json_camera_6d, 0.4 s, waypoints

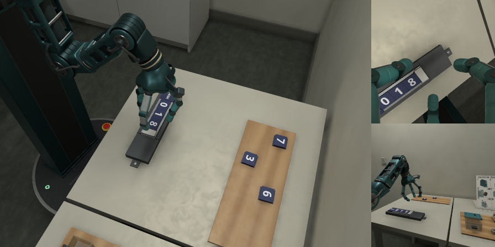R -87 -17 907, -12 82 56, -98 1 -21, 70, tips 0 -43 153, 37 21 152, -38 22 153. Camera 1606, 0 -59 -81
{"arm": {"position": [-0.087, -0.017, 0.907], "rotation": [0.179, 0.569, -0.802, -0.977, 0.007, -0.213], "gripper": 0.070, "thumb": [0.000, -0.043, 0.153], "index": [0.037, 0.021, 0.152], "middle": [-0.038, 0.022, 0.153]}}

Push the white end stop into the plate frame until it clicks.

{"arm": {"position": [-0.087, -0.040, 0.876], "rotation": [0.179, 0.569, -0.803, -0.977, 0.007, -0.213], "gripper": 0.070, "thumb": [0.000, -0.043, 0.153], "index": [0.037, 0.022, 0.152], "middle": [-0.038, 0.022, 0.153]}}
